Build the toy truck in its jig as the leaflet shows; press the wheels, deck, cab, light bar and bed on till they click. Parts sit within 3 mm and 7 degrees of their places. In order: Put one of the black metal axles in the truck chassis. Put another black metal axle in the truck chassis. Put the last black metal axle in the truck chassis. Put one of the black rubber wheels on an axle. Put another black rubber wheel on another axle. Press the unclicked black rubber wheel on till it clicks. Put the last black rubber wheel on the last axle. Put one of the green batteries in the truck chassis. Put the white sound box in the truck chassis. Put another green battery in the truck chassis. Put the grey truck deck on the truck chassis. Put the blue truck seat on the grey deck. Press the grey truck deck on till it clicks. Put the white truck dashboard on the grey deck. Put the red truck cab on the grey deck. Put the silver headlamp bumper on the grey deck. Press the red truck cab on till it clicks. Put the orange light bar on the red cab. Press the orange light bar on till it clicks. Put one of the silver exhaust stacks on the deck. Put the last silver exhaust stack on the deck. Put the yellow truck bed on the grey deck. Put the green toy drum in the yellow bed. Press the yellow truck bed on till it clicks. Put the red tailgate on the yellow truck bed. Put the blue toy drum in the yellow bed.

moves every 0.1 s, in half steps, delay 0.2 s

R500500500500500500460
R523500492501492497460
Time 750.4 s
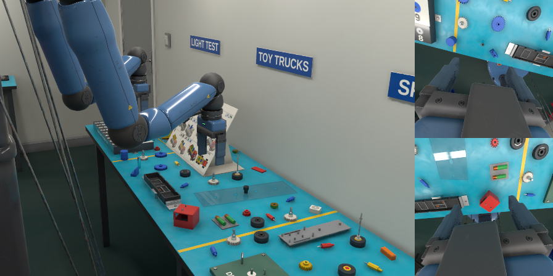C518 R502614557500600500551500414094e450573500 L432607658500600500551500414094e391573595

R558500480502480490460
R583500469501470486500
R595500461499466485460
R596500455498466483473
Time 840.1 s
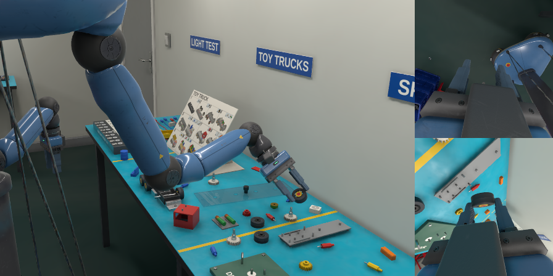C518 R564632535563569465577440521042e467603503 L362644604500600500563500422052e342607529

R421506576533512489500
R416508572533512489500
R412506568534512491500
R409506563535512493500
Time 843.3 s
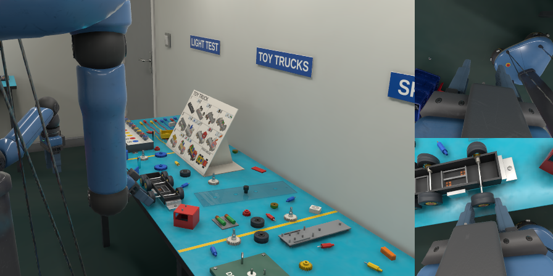C518 R451660576562573528541500409042e439611484 L361644604500600500563500422052e342607529

R517500507
R515500508
R514500506
R509498504
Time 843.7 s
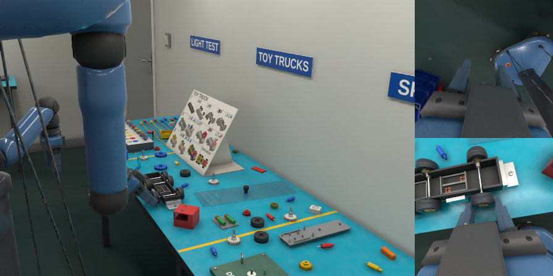C518 R454660577562573528541500409042e439611484 L362644604500600500563500422052e342607529

hold
hold
R506498503
R513498507
R519500510
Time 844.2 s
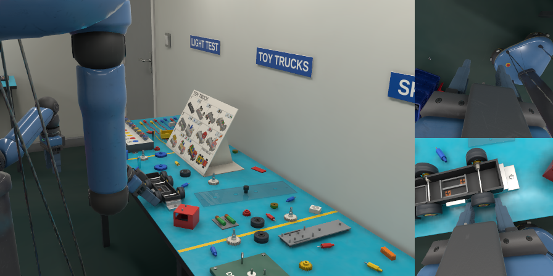C518 R455660578562574528541500409042e439611484 L361644604500600500563500422052e342607529

R523500513
R528500514
R532500517
hold
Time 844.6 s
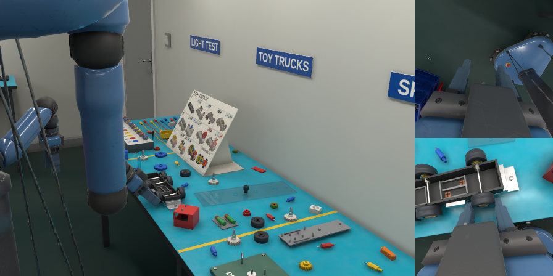C518 R456660578561574528542500409042e439611484 L361644603500600500563500422052e342607529

R530500518
hold
hold
R519502510
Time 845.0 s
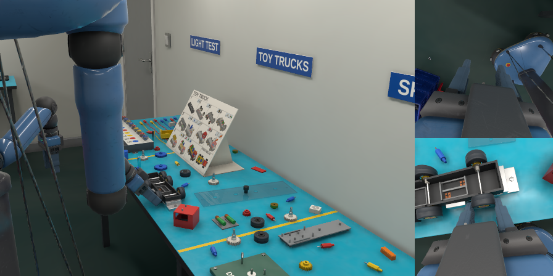C518 R456660578560575528542500409042e439611484 L360644603500600500563500422052e342607529

R511502508
R502502504
R495502498 L503500501
R486500496
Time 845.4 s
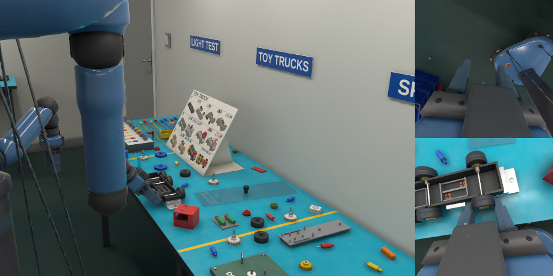C518 R457660578561574528542500409042e439611484 L361644604500600500563500422052e343607529

R480500493
R486500494
hold
hold
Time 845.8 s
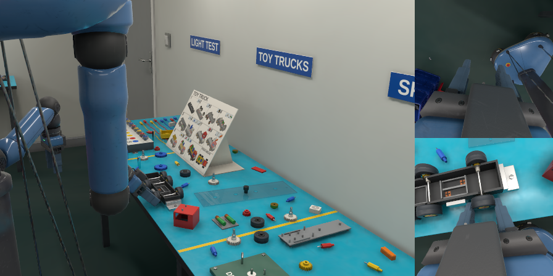C518 R455660577562573528541500409042e439611484 L362644604500600500563500422052e343607530

R500500500
R509500504498498501510
R509500504
R505500504
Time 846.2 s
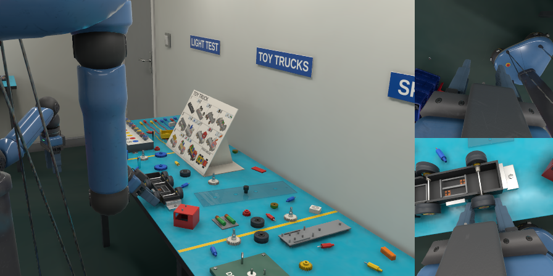C518 R455660578562573528541500409042e439611484 L361644604500600500563500422052e342607529

hold
R500498500
R487484493
R474468489499500503500
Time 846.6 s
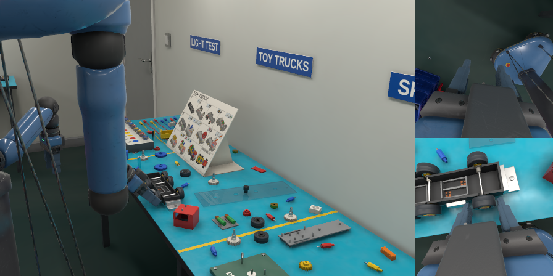C518 R456660578562573528542500409052e439611484 L361644604500600500563500422052e342608529

R475448486494498510500
R482434487488496520500
R494434489486494525500
R507442492486494528521
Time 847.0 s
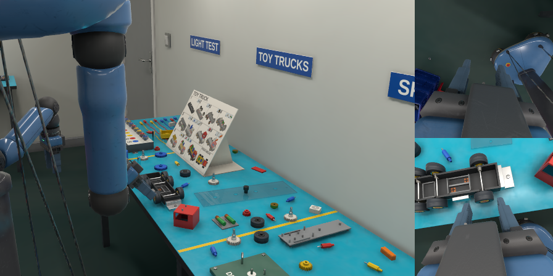C518 R451651576557578527543499410052e439611483 L361644604500600500563500422052e342608529

R524458494484498529500
R537474494485504531500
R544478493487506530500
R543478491488506529500
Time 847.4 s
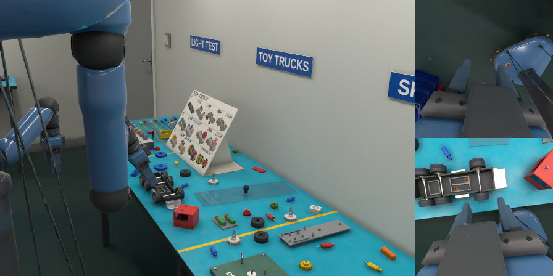C518 R454640574538591518546499411061e439611486 L361644604500600500563500422052e342607529

R527484495494504519500
hold
hold
hold
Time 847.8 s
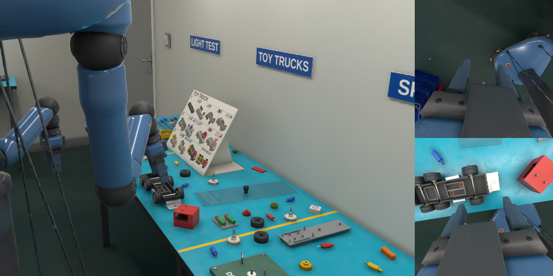C518 R462636573522597511543501410073e442610492 L362644604500600500563500422052e342607529

hold
hold
B500494500
B499484500
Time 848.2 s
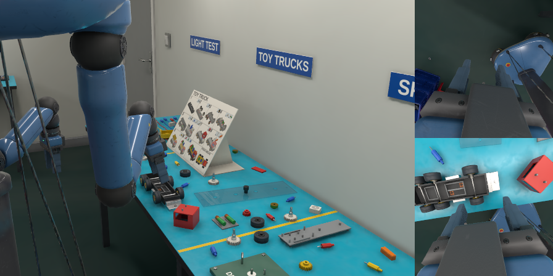C518 R461636573522597511543501409073e442610492 L361644604500600500563500422052e342607529

B498473500
B498463500
B498454499
B498449499
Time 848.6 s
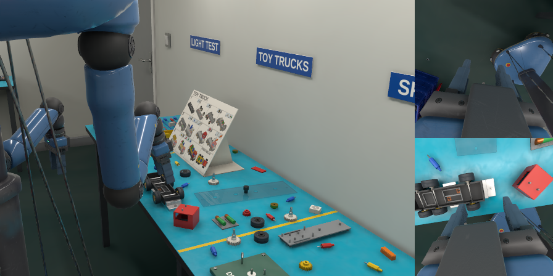C518 R471636570523597511542501409073e452610489 L371644601500600500563500422052e352607526

B497447500
B497446500
B497447500
B498451500
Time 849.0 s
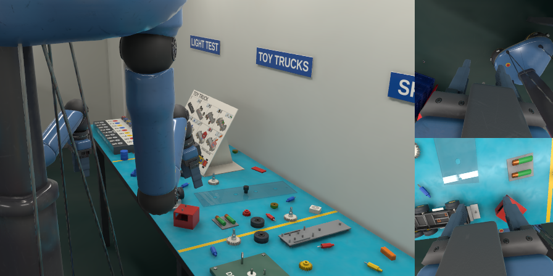C518 R492637563522597511542501409073e469610484 L392644594500600500563500422052e369607521

B498457500
B498465500
B499474500
B500485500
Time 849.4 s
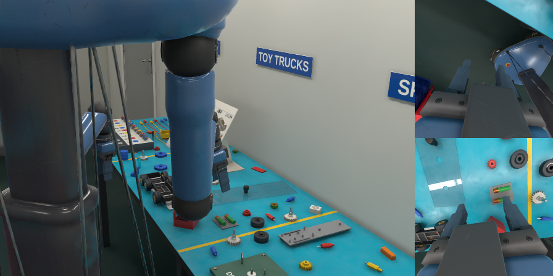C518 R512637557522597511542501409073e490610477 L412644588499600500563500422052e391607514

hold
hold
hold
hold
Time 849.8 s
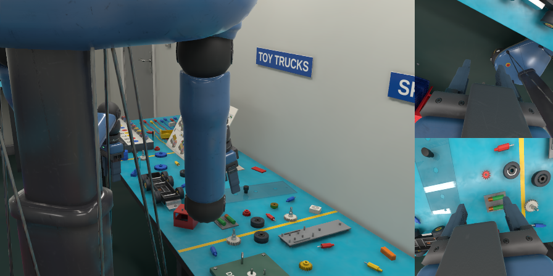C518 R517637555522597511542501409073e497610475 L418644586500600500563500422052e398607512

hold
hold
hold
hold
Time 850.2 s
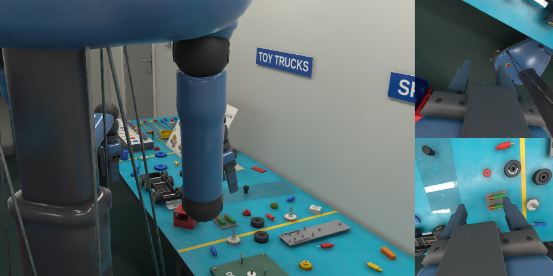C518 R517636555522597511542501409073e497610475 L417644587500600500563500422052e397607512

hold
R503528485492496511500
R507556471485494524500
R509564466484494529500
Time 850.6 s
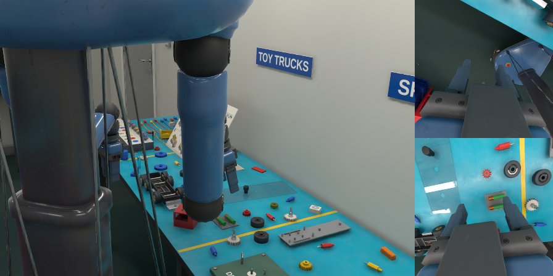C518 R517637555521597511543501410073e497610475 L417644587500600500563500422052e398607512

R507556467487494527500
R502532478493498517500
R498510492
R497500499
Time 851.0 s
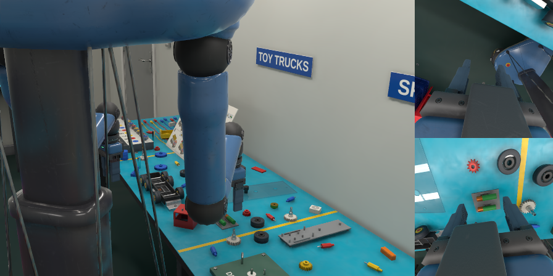C518 R518650548501600501547500412073e499610473 L417644587500600500563500422052e398608512

hold
R500502500500500500490
R501526497
R500548496
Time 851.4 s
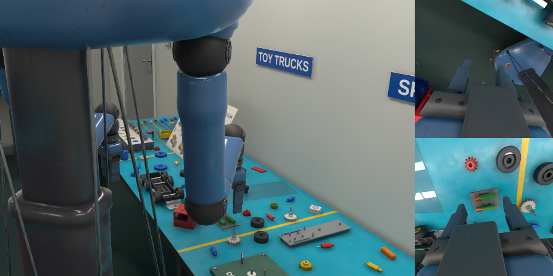C518 R518651548500600500546500411073e499610472 L417644587500600500563500422052e398607512

R500544496
R499530498
R500518500
R500510500
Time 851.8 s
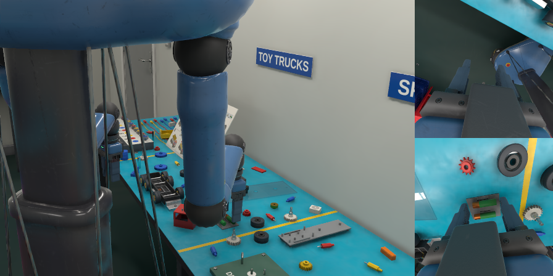C518 R518660547500600500546500411063e498611470 L417644587500600500563500422052e398607512

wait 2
R500498500500500500460
R500498500500500500460
R500500500500500500460
hold
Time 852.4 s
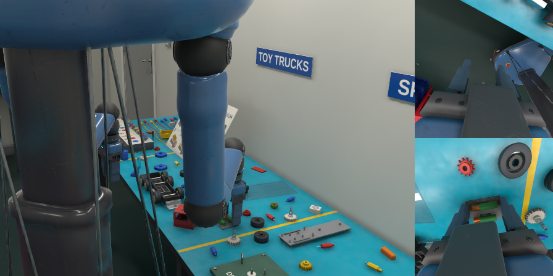C518 R518661547500600500546500411063e498611470 L417644587500600500563500422052e398607512

R500500500500500500460
R500498500500500500490
R500498500500500500490
R500500500500500500490
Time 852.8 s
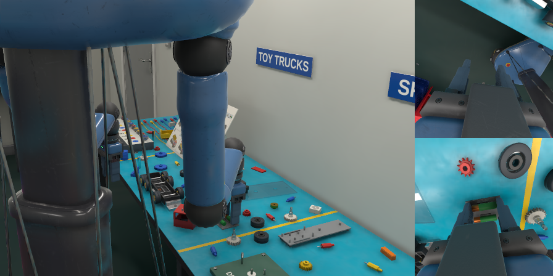C518 R518661547500600500546500411048e498611470 L417644587500600500563500422052e398607512

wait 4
R499474498
R499452498500498500500
R497446506500490500500
R494452514497480499500
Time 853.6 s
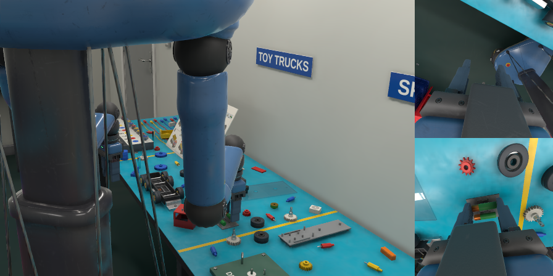C518 R518657547500600500547500412048e498611470 L417644587500600500563500422052e398608512

R492470523497472499500
R491488525500466500500
R489494526500464500500
R486494525500464500500
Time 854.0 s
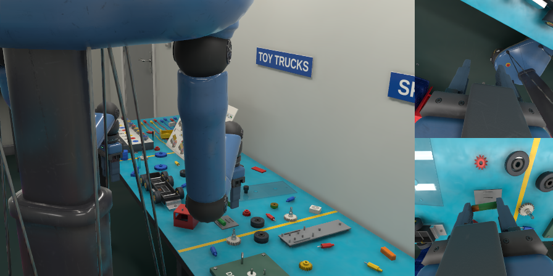C518 R517649551500600499561499421048e499610475 L417644587500600500563500422052e398607512

R487492527500464500500
R486494525500462500500
R485492526500462500500
R486492525500464500500
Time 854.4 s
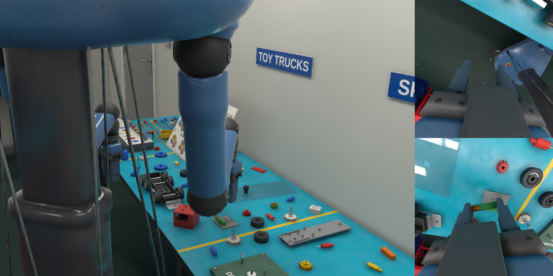C518 R514648557501600499581499441048e499609480 L417644587500600500563500422052e398607512

R486492525501464502500
R484492525500464500500
R484490525500464500500
R484490525500464500500
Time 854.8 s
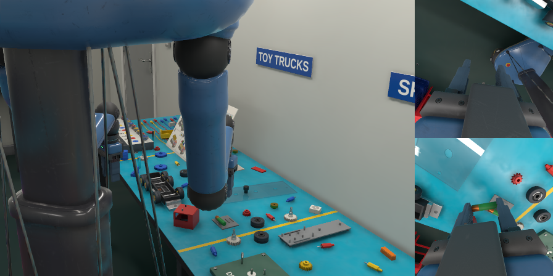C518 R511646562500600499594499467048e499608485 L417644587500600500563500422052e398607512

R482492526500464500500
R482490526500464500500
R481490524500464500500
R481488524500464500500
